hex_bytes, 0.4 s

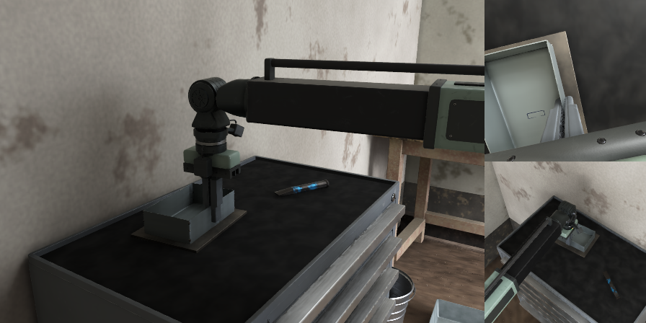R -66 399 911, 0 100 0, 89 0 -46, 3. Camera 1408, 0 29 96, 100 1 0

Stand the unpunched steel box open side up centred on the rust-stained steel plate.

7FF7FE8087EC8008009BA
